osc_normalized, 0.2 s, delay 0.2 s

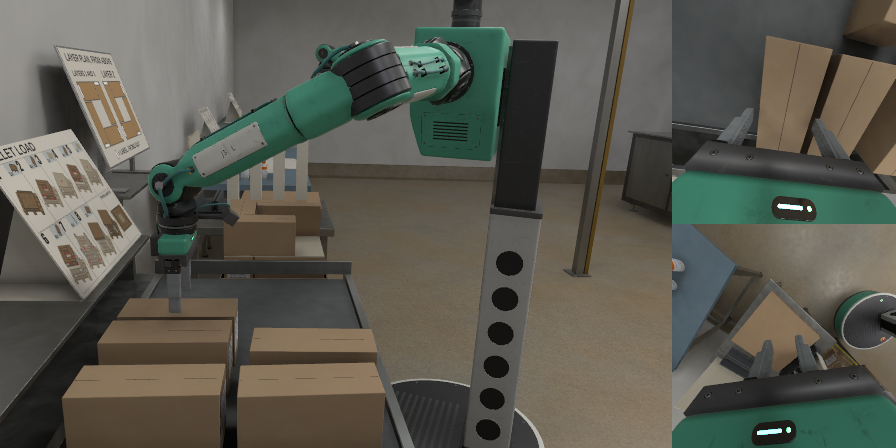R 656 -606 1159, 2 1 -100, -98 22 -1, 33. L 429 685 884, 0 0 -100, -43 90 0, 87. Base. Camera -124 1448 1267, 31 -91 -26, -94 -34 4

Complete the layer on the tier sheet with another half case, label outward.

[0.000, 0.000, 0.000, 0.000, 0.000, 0.000, 0.40, 0.000, 0.000, -0.002, 0.000, 0.000, 0.000, -0.59, 0.000, 0.000, 0.000]
